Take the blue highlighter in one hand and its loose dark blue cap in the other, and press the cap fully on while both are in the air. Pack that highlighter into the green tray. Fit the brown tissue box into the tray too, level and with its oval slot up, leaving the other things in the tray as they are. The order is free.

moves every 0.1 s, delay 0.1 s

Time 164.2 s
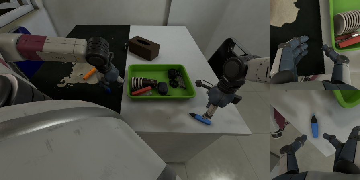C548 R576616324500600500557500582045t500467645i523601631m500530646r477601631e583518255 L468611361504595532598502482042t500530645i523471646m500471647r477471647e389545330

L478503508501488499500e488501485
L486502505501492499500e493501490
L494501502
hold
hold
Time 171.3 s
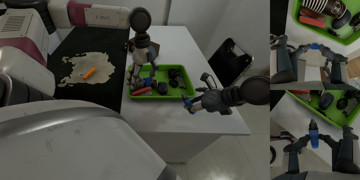C548 R554604325464582545577499564019t500479644i523581644m500515645r477581644e597510239 L514593351518596478590493543018t500518644i523419644m500482646r477418644e423531353

R491491506 L546479489485490494500e528497508
R496495505 L542484488487491495500e527500507
R498499502500500501500 L536491487489492496500e522500505
L525497489493495497500
L514502491497498498500
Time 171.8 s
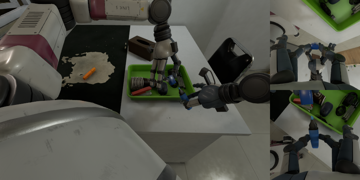C548 R550600328461579548578501562019t500479644i523581644m500515645r477581644e597509239 L536585344530587461581498558018t500518644i523419644m500482646r477418644e438529357

R500500500 L505504495499499499500
L501503498
hold
L500500500
hold
L502501499501500499500
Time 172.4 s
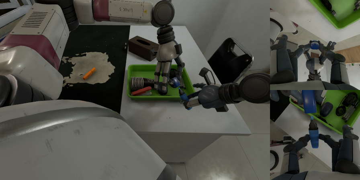C548 R551600328461579548578501562019t500479644i523581644m500515645r477581644e597509239 L538586342532586460581498559018t500518644i523419644m500482646r477418644e441530358

L504504496503500499500
L506508493503500500500
L509511490502500500500
L509512489502500500500
L508510490
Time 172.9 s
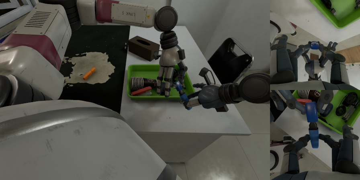C548 R550600328461579548578501562019t500479644i523581644m500515645r477581644e597509239 L541589339532587463581495559018t500518644i523419644m500482646r477418644e443530358

L507508491
L506507493
L504507494
L503506494
L503505495
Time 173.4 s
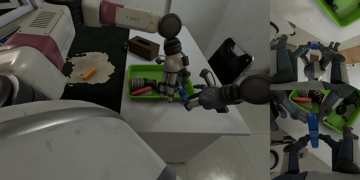C548 R551601327461579547578501562019t500479644i523581644m500515645r477581644e597510239 L544592336532588464580495559018t500518644i523419644m500482646r477418644e446530358

hold
hold
hold
L500503499
L499501500
